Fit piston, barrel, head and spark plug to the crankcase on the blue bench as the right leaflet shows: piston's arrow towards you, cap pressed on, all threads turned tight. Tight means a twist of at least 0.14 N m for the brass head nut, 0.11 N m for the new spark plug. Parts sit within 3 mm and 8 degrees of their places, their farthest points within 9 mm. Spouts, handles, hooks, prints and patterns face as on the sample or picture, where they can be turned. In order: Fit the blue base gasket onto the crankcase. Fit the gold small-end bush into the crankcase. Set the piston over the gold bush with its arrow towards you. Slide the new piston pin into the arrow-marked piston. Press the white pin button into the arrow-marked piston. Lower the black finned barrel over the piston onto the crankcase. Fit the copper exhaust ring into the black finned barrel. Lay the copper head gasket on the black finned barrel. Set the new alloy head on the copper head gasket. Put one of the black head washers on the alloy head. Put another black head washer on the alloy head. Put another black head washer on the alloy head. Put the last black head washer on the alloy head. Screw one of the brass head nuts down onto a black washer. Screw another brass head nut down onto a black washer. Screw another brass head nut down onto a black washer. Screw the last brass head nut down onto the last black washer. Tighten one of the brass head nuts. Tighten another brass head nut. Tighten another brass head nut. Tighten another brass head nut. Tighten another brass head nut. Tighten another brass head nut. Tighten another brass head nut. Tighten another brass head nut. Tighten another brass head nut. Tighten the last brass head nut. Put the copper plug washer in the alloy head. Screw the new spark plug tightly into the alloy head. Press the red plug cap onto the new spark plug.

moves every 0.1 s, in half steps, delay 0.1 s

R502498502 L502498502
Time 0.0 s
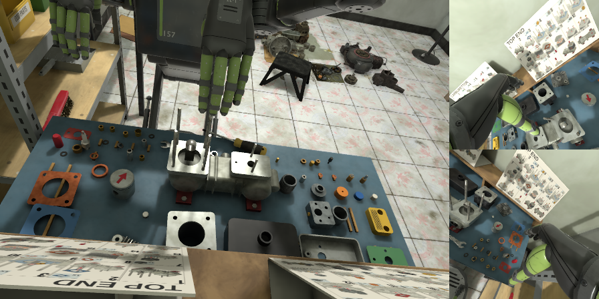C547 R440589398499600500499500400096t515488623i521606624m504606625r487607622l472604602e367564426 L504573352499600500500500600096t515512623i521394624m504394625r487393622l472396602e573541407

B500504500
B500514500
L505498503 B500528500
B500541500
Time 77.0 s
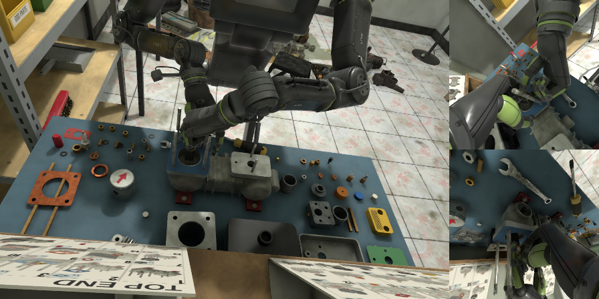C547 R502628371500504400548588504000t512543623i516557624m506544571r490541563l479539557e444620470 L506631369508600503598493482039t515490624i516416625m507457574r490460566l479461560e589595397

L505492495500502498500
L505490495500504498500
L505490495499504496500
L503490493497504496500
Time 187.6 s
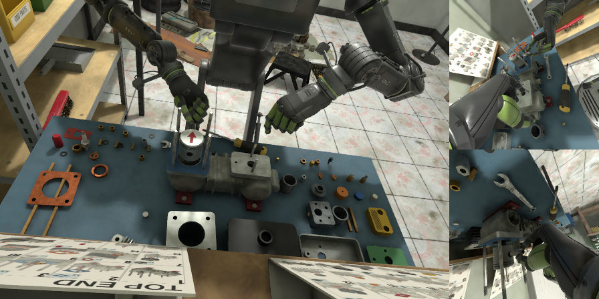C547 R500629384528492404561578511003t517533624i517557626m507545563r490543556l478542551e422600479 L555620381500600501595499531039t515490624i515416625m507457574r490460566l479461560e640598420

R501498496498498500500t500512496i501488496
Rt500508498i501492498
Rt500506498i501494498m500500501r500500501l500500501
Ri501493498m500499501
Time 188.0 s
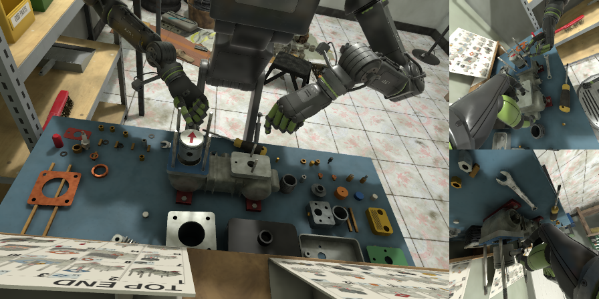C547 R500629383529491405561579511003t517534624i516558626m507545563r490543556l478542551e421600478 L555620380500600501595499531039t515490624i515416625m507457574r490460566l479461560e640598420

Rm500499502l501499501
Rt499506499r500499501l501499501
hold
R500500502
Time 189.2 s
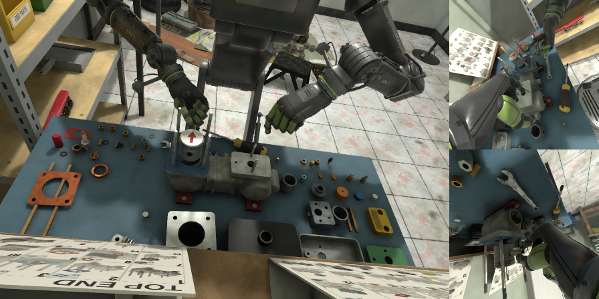C547 R500629383528488405561579508003t516533625i516558626m507544565r490542558l478541552e423601480 L555620380500600501595499531039t515490624i515416625m507457574r490460566l479461560e640598420

hold
R501498496
R502498489498500500500
R500498492
Rt498507498
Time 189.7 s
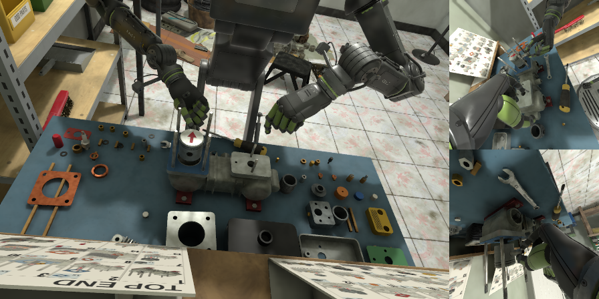C547 R500629381528487405561579507003t516533625i516558626m507544565r490542558l478541552e423602479 L555620380500600501595499531039t515490624i515416625m507457574r490460566l479461560e640598420

hold
hold
R500498492
R500498482t501506498
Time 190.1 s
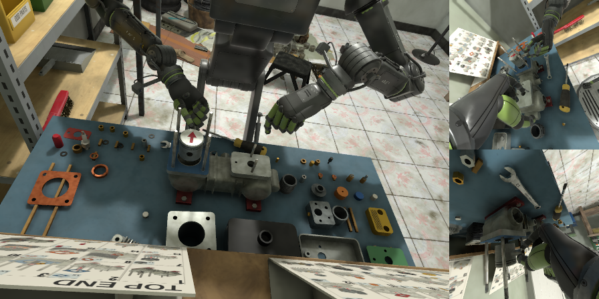C547 R500629381528487405561579507003t514533624i516558626m507544565r490542558l478541552e423602479 L555620380500600501595499531039t515490624i515416625m507457574r490460566l479461560e640598420

R500498478
R500498480
R500498488
hold
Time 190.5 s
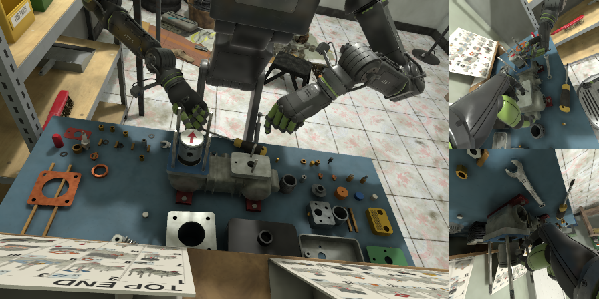C547 R500629376528487405561579507003t514533624i516558626m507544565r490542558l478541552e423603474 L555620380500600501595499531039t515490624i515416625m507457574r490460566l479461560e640598420

Rt502507498i502492497
Rt501506499i501493498
Rt501505499i501495498
Rt500502500i500498500
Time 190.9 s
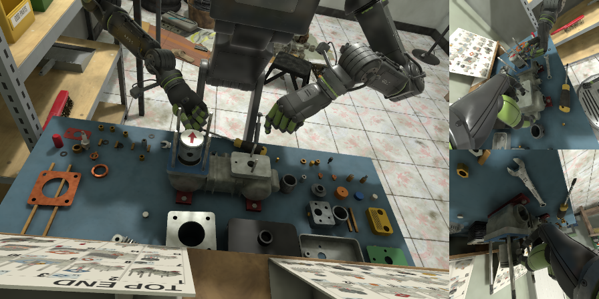C547 R500629376528487405561579507003t514533624i516558626m507544565r490542558l478541552e423603474 L555620381500600501595499531039t515490624i515416625m507457574r490460566l479461560e640598420

Rt500499500i500501500
Rt500497500i499503500
Rt500494500i499504500
Rt500495500i499504500
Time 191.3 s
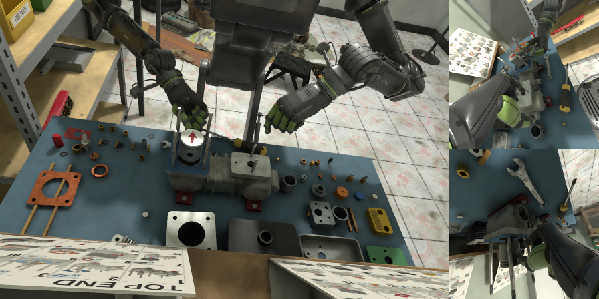C547 R500629376528487405561579507005t514532624i516560626m507544565r490542558l478541552e423603474 L555620380500600501595499531039t515490624i515416625m507457574r490460566l479461560e640598420

hold
Ri500503500m500500501r500500501l500500501
Rt501500500
hold
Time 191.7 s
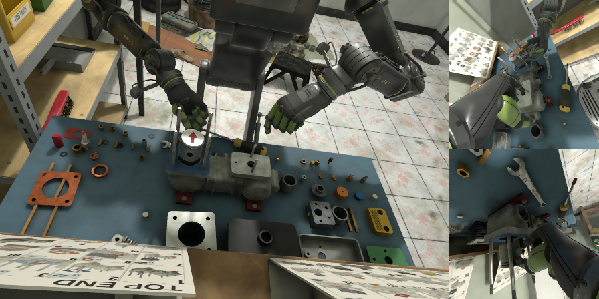C547 R500629376528487405561579507012t514528624i515564626m507544565r490542558l478541553e423603474 L555620380500600501595499531039t515490624i515416625m507457574r490460566l479461560e640598420

R501498504
R502498510
R502498518t500502500i500500499m500499503r500500502l501499502
R500498522m500499505l501498503
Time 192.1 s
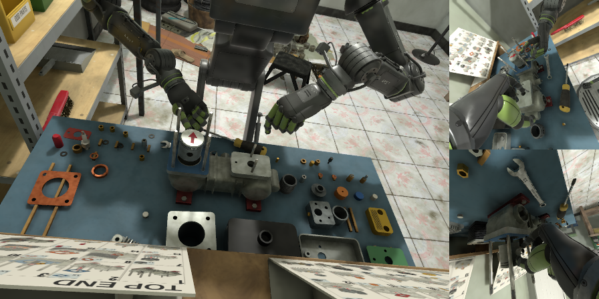C547 R500629377528487405561579507012t515528624i515565626m507544566r490542559l478541553e423602476 L555620380500600501595499531039t515490624i515416625m507457574r490460566l479461560e640598420

R500498522t500501500i500499499m500500505l500498503
Ri500499500m499500505r500500502l500499503
Rm499500502
Rm500500502r500500502l501500502
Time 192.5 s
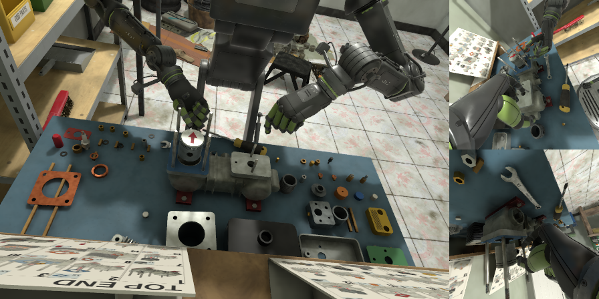C547 R500629381528487405561579507010t515529624i515565625m506543572r490542562l478539557e423602478 L555620381500600501595499531039t515490624i515416625m507457574r490460566l479461560e640598420

R500500502r500500502
Rl500500501
Rt500504500i500495500m500500501r500498503
hold
Rt500504500i500495500
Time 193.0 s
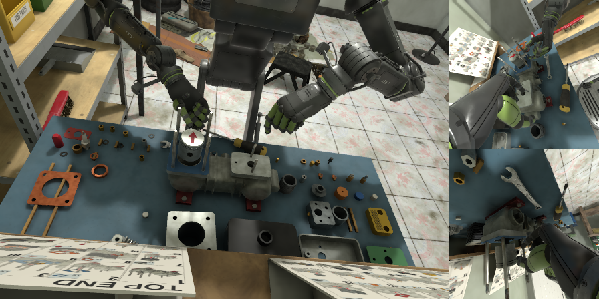C547 R500629381528487405561579507008t515530624i515563626m507543574r490541565l479539559e423602479 L555620380500600501595499531039t515490624i515416625m507457574r490460566l479461560e640598420

R500496500496504499500t500504500i500497500
R498494500491508496500t500502499i500497499
R496494503489508496500t500506498i501492497m500500498r500501498l500501499
R494494503487508496500t500501500i500498500m499500500r500501500l500501500
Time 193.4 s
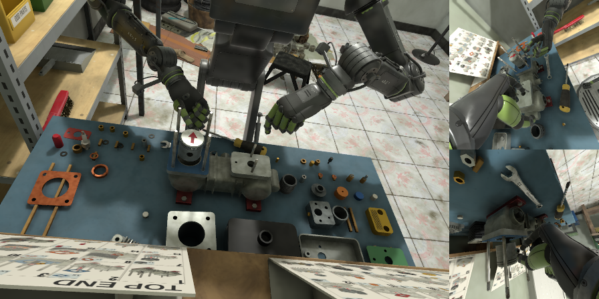C547 R500628380524482405563578502000t515536624i516557625m507543574r490540566l478539559e427605483 L555620380500600501595499531039t515490624i515416625m507457574r490460566l479461560e640598420

R494494501489508496500t500504499i500497499m500500499r500500499l501500500
R496496501491508496500t501506498i501494498m500500497r500500497l501500497
Rt500497501i500503501m500500501r500500501l500500501
Rt500499501i500501501m500500501r500500501l500500501
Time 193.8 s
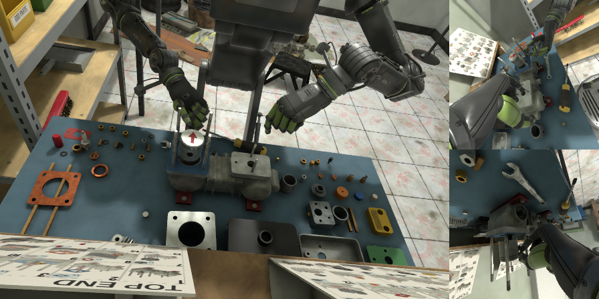C547 R498628380519475405565576493000t515540623i517552624m506543572r490540564l479539558e432607488 L555620380500600501595499531039t515490624i515416625m507457574r490460566l479461560e640598420

Rm500500499r500500499l500501500
Rt500499501i499503501m500500501r500500501l500500501
hold
hold
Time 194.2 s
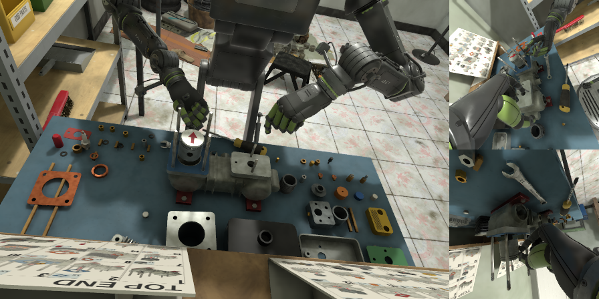C547 R498627380518475405565576492000t515538624i516554625m506543572r490540564l479540558e432608489 L555620380500600501595499531039t515490624i515416625m507457574r490460566l479461560e640598420

R504498499
R507500496
R504500491
R502498487
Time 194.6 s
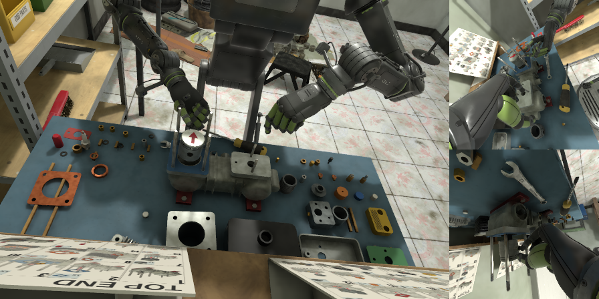C547 R499628380518475405565576492000t515536624i516557626m506543574r490540566l478539560e433608488 L555620381500600501595499531039t515490624i515416625m507457574r490460566l479461560e640598420

R501498485
R499498486
R500498488
R500498490
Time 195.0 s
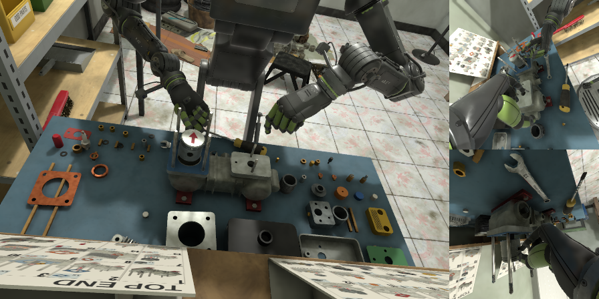C547 R499627376518474405565576492000t515536624i516557626m506543574r490540566l478539560e432609484 L555620380500600501595499531039t515490624i515416625m507457574r490460566l479461560e640598420

R501498494
R500500498
hold
hold
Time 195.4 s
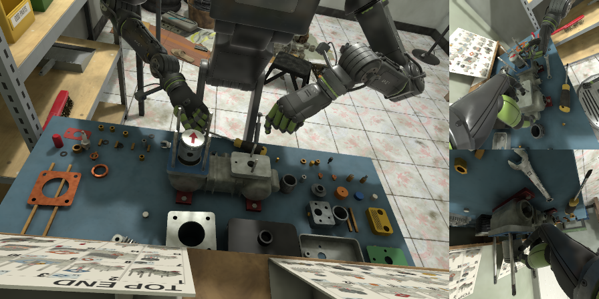C547 R499628375518475405565576492000t515536625i516557626m506543574r490540566l478539560e432610483 L555620380500600501595499531039t515490624i515416625m507457574r490460566l479461560e640598420

hold
hold
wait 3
R502498522
R502496542
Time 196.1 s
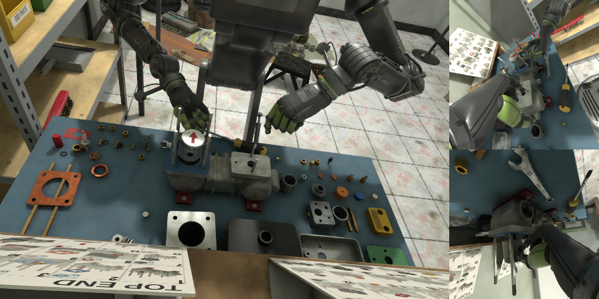C547 R499628375518475405565576492000t515536625i516557626m506543574r490540566l478539560e432609485 L555620380500600501595499531039t515490624i515416625m507457574r490460566l479461560e640598420

R502496551
R503498544
R501498526
hold
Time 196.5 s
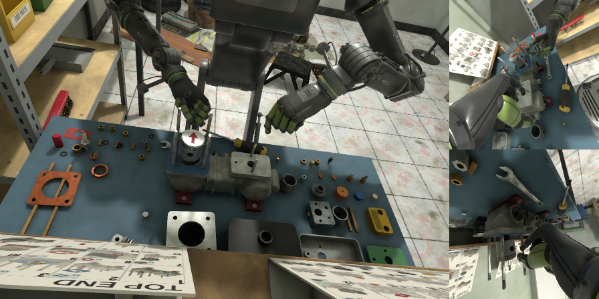C547 R499628385518475405565576492000t515536625i516557626m506543574r490540566l478539560e433606494 L555620381500600501595500531039t515490624i515416625m507457574r490460566l479461560e640598420

hold
R500500500
hold
Rt500495501i499507501
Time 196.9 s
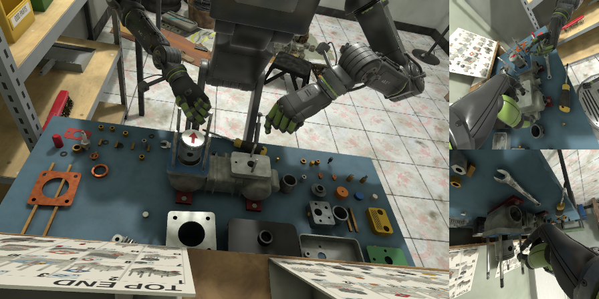C547 R499628385518475405565576492000t515536625i516557626m506543574r490540566l478539560e433606494 L555620380500600501595499531039t515490624i515416625m507457574r490460566l479461560e640598420

Rt499480503i499517503
Rt500468502i498535501
Rt501462498i499538497
Rt501471496i501526496
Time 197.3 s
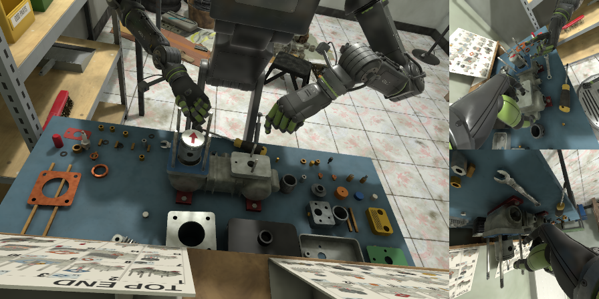C547 R499628385518475405565576492048t515505627i514592627m506543574r490540566l478539560e433606494 L555620381500600501595499531039t515490624i515416625m507457574r490460566l479461560e640598420

Rt500483496i501513496
hold
Ri500503499
Ri500504499
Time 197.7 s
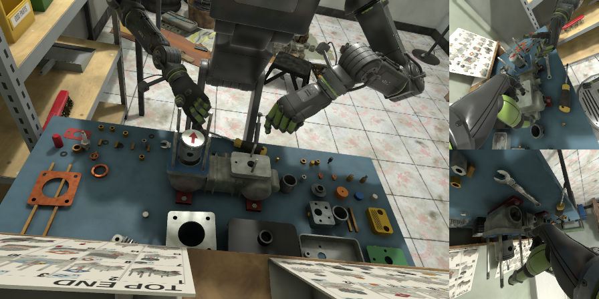C547 R499628385518475405565576492069t515488623i515602625m506543574r490540566l478539560e433606494 L555620381500600501595499531039t515490624i515416625m507457574r490460566l479461560e640598420

hold
hold
hold
R488470502t500510501i500495501
R474442501t500516500i500489501
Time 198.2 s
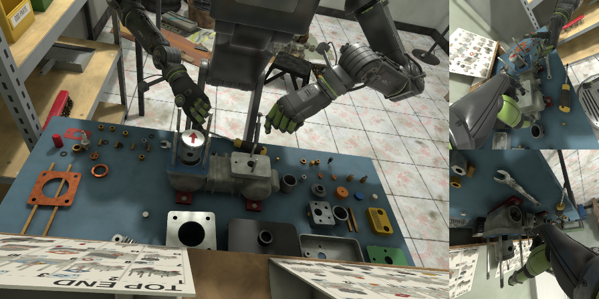C547 R499628385518475405565576492071t515488623i515605624m506543574r490540566l478539560e433606494 L555620381500600501595499531039t515490624i515416625m507457574r490460566l479461560e640598420

R458432494502502500500t500515497i500485499e456458494
R448434486502502498500t500512492i500487493
R437438472502502498500t501512484i501485483
R429440459504504497500t501510486i501489485
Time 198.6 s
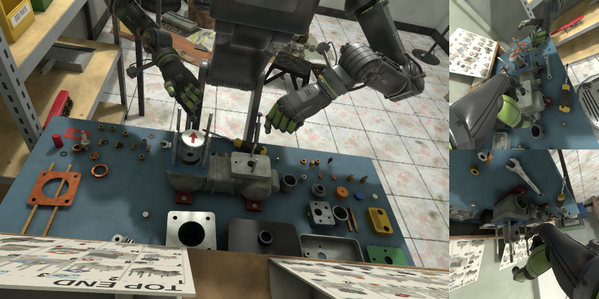C547 R491614384518475405565575493044t515507620i515588622m506543574r490540566l478539560e424597492 L555620381500600501595500531039t515490624i515416625m507457574r490460566l479461560e640598420

R430430446505506493500t500511491i501490491
R439420439508508490500t500510497i501490498
R458424441512512489500t500505499i500497499
R475438446514514487500t501513496i502488495m500500498r500500498l501500498
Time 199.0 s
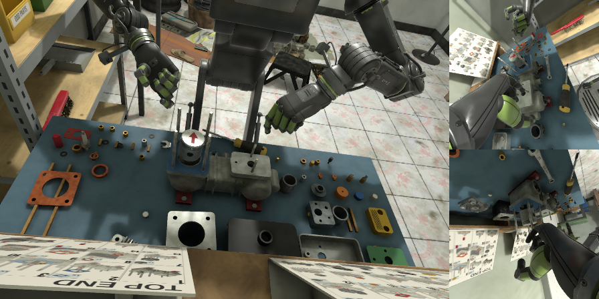C547 R476599373513479403568573494022t516521607i517572608m506543574r490540566l478539560e410580480 L555620380500600501595499531039t515490624i515416625m507457574r490460566l479461560e640598420

R480456441514514487500t501500500i500497500m500501500r499500500l501500500e486482438
R477474433516514487500m500500501e489486433
R472488428516514487500t500498501i500498501m500500501e498504437
R469498425516514487500t501514495i503486493m500500497r500500498l500500498e508526439
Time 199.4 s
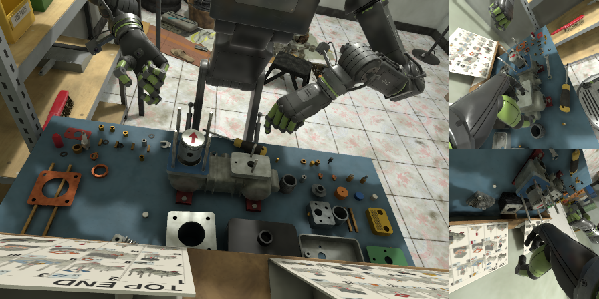C547 R470590357501492400575565495016t517524606i517567607m506544574r490540566l479539560e406574463 L555620380500600501595499531039t515490624i515416625m507457574r490460566l479461560e640598420

R473508426519516482500t500504499i500497499m500500499r500500499l500500499e519546439
R481522432526522475500t500497502i499506503m500500501r500500501l500500501
R493534446531526471500r500500501
R505544464535528469500
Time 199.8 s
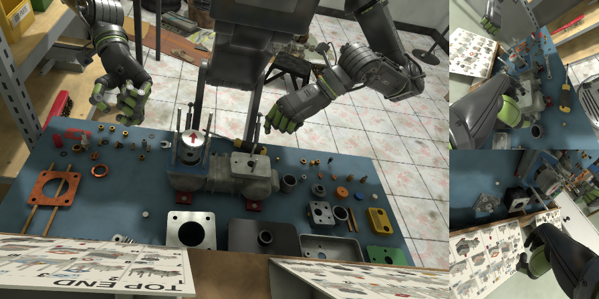C547 R464595341487511402584553495011t517528606i518564607m506543574r490540566l479539559e412586449 L555620380500600501595499531039t515490624i515416625m507457574r490460566l479461560e640598420

R514550479535530469500t500499500
R518554490537530468500
R520558496537530468500
R520558496535530469500
